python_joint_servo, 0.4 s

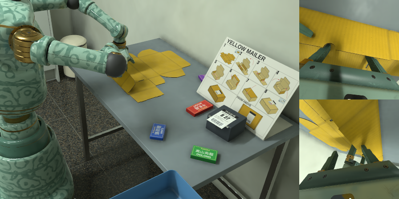R joints 92 37 -105 112 43 -48 35, 554 -43 77, 58 48 -66, -82 28 -51, 74. L joints 101 9 -116 70 122 -77 84, 564 56 15, 0 0 -100, -7 100 0, 110. Torso joints 254. Base. Camera -31 -1387 864, 40 73 -56, 89 -46 3
right.servo_j([1.608, 0.645, -1.835, 1.957, 0.747, -0.843, 0.603])
right.gripper.move(0.074)
left.servo_j([1.768, 0.159, -2.032, 1.216, 2.123, -1.348, 1.465])
left.gripper.move(0.110)
torso.move(0.254)
base.move(0.000, 0.000, 0.000)

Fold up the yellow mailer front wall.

right.servo_j([1.834, 0.795, -1.990, 2.044, 1.204, -0.587, 0.264])
left.servo_j([1.766, 0.148, -2.040, 1.207, 2.128, -1.364, 1.470])
